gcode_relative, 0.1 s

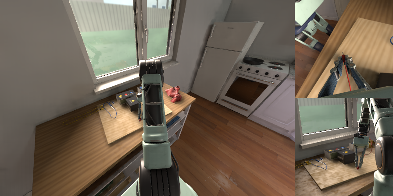R 406 -213 51, -30 51 -81, 84 54 3, 12. Base. Camera -14 79 639, 60 -51 -62, -65 -76 0

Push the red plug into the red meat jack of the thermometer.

G91 G1 X6.7 Y-2.0 Z13.3 A-3.2 B-2.6 C0.8 S0.0
